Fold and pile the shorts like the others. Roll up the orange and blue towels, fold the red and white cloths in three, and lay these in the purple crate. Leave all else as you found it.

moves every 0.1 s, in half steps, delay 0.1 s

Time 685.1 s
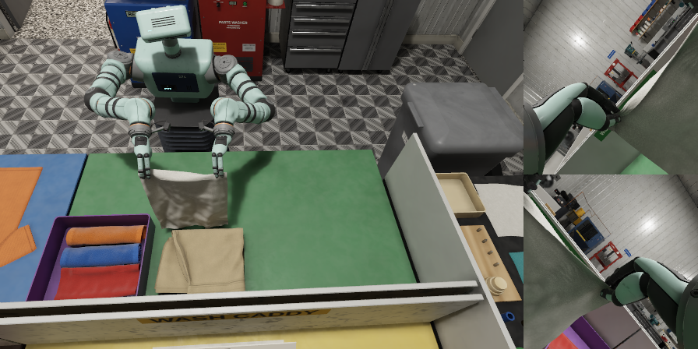C555 R421695385504581442519442421000t514535603i518546605m503547604e358700470 L474695389504582442502558582000t514465603i518453606m504456605e509716482

R498502499 L498502499
R497506507 L497506507
R496514514 L496516514
R495520515501500498500 L497522516503500499500
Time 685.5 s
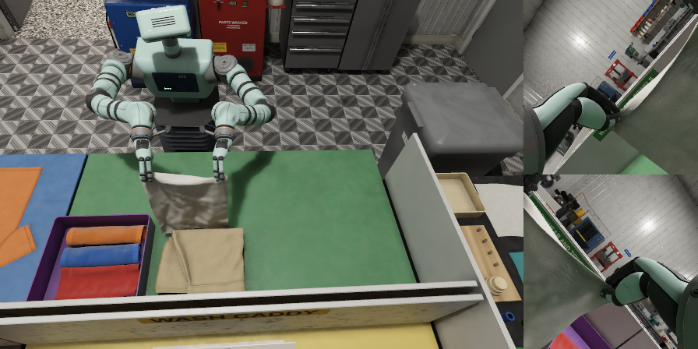C555 R422698384504581441519442421000t514535603i518546605m503547604e359701470 L475698387503581441502559581000t514465603i518453606m504456605e509717483

R496524518503500499500 L496522518
R497524521 L497522521
R497522525502500501500 L497522525502500501500
R497520530504500500500 L496520531504500500500
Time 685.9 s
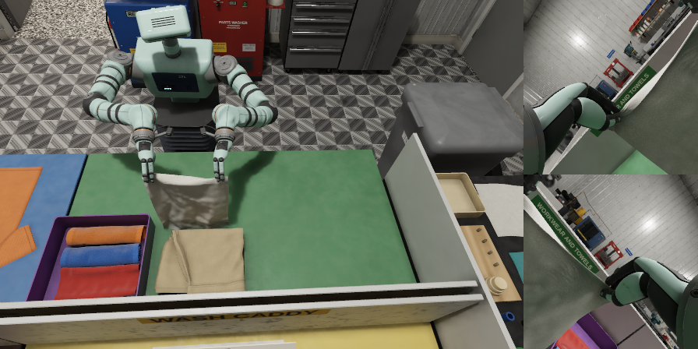C555 R421704387504582442519443420000t514535603i518546605m503547604e355705469 L475704391504582442502558582000t514465603i518453606m504456605e512721485

R495520533504500500500e483510499 L496518536504500500500
R495522535504500500500 L497518539504500500500
R496522538506500501500 L495520539506500501500
R496524538506500501500 L495522539506500501500
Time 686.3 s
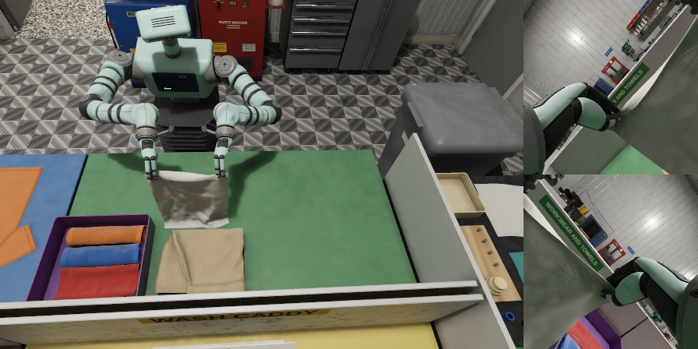C555 R421710394504583445519445419000t514535603i518546605m503547604e350708468 L474709399503583445502555583000t514465603i518453606m504456605e517724488

R496526538506500501500 L496524540506500501500
R496528538506500501500 L496528542507500499500
R496528538506500501500 L496528542507500499500
R495528539506500501500 L496530540506500501500
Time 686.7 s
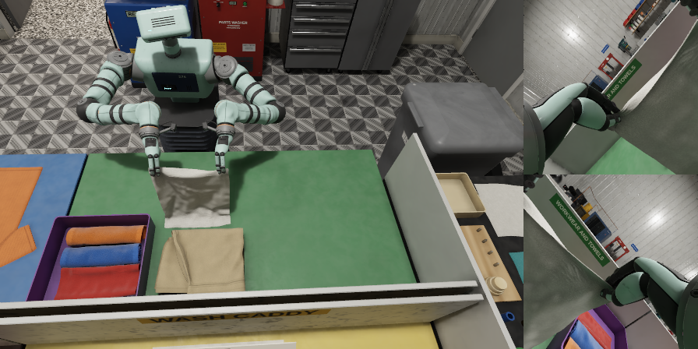C555 R420716402503586448520449416000t514535603i518546605m503547604e347712468 L474716407504586449502551586000t514465603i518453606m504456605e521727492

R495530539506500501500 L496530540506500501500
R496532540507500499500 L494530541506500501500
R496532540507500499500e488514501 L496532542506500501500
R496532540506500501500e490512502 L496532542507500499500
